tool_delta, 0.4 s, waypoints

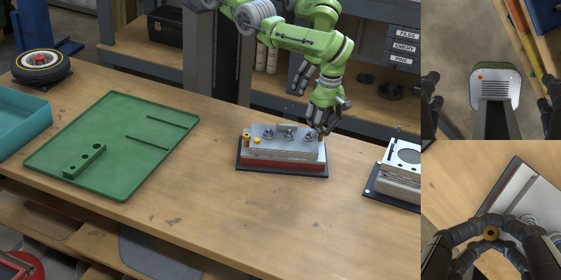R 333 894 1267, 0 100 0, -88 0 -48, 0, tips 19 -4 144, 18 3 144, -18 5 145, -18 -4 145. L 367 930 1578, 0 100 0, -84 0 -54, 126, tips 18 74 147, 18 -74 147, -18 -74 147, -18 74 147. Base. Camera 984, 1 60 80, 100 -2 0

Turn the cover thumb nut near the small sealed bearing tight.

R499497500500500614500t500527481i500462470m500461470r500539469 L499500499500500500500 B500500500
